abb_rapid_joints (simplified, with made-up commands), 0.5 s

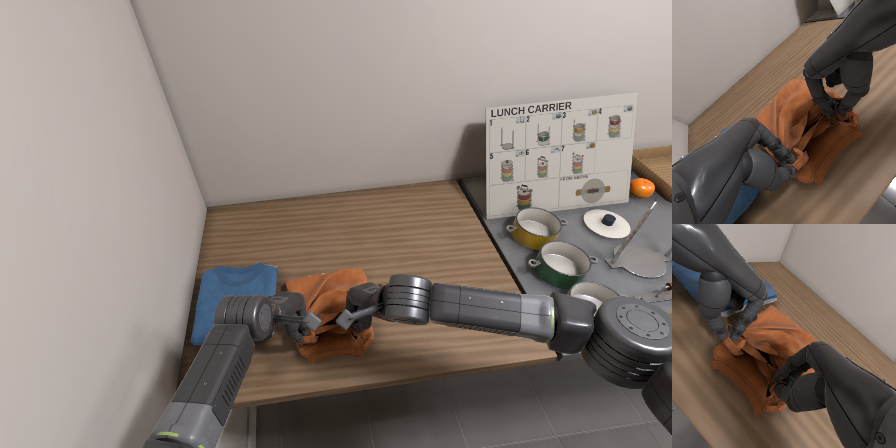R joints 90 7 -88 65 57 -63 63, 638 59 51, -5 13 -99, 99 10 -3, 0, tips 16 43 123, 24 55 126, 5 52 125, -10 43 56, -22 42 51. L joints 97 33 -101 62 105 -46 -3, 665 176 52, -11 -11 -99, -87 49 4, 0, tips 15 -34 125, 23 -49 125, 9 -51 126, -11 -43 56, -22 -42 51. Torso joints 221. Base. Camera 234 210 764, 69 -20 -69, -32 -95 -4
T_ROB_R: MoveAbsJ [89.9,6.6,-88.2,65.3,57.3,-62.7,62.7], v10, fine, tool0;
T_ROB_R: g_MoveTo 0.0;
T_ROB_R: Set_thumb [16.0,43.4,123.0];
T_ROB_R: Set_index [23.9,55.1,126.0];
T_ROB_R: Set_middle [5.4,51.6,124.7];
T_ROB_R: Set_ring [-10.4,43.2,56.0];
T_ROB_R: Set_little [-22.0,41.6,51.1];
T_ROB_L: MoveAbsJ [96.9,33.2,-100.8,62.2,105.3,-46.4,-2.8], v10, fine, tool0;
T_ROB_L: g_MoveTo 0.2;
T_ROB_L: Set_thumb [14.9,-34.4,125.2];
T_ROB_L: Set_index [22.8,-48.7,125.2];
T_ROB_L: Set_middle [8.6,-50.6,125.8];
T_ROB_L: Set_ring [-10.5,-42.7,55.6];
T_ROB_L: Set_little [-22.0,-41.9,51.1];
Set_torso [220.8];
Set_base [0.0,0.0,0.0];

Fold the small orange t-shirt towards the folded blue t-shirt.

T_ROB_R: MoveAbsJ [90.0,6.9,-88.1,66.1,57.2,-63.0,63.1], v10, fine, tool0;
T_ROB_R: g_MoveTo 36.8;
T_ROB_R: Set_thumb [14.8,19.3,124.2];
T_ROB_R: Set_index [23.6,73.6,124.8];
T_ROB_R: Set_middle [6.7,72.3,125.3];
T_ROB_R: Set_ring [-10.4,40.7,64.5];
T_ROB_R: Set_little [-21.0,39.6,59.3];
T_ROB_L: MoveAbsJ [97.3,33.9,-101.2,63.7,104.5,-46.0,-1.9], v20, fine, tool0;
T_ROB_L: g_MoveTo 37.0;
T_ROB_L: Set_thumb [15.2,-19.3,123.9];
T_ROB_L: Set_index [24.3,-73.8,125.1];
T_ROB_L: Set_middle [6.1,-74.8,125.1];
T_ROB_L: Set_ring [-10.4,-40.3,65.6];
T_ROB_L: Set_little [-20.9,-39.5,58.5];
Set_base [0.2,-0.1,0.0];
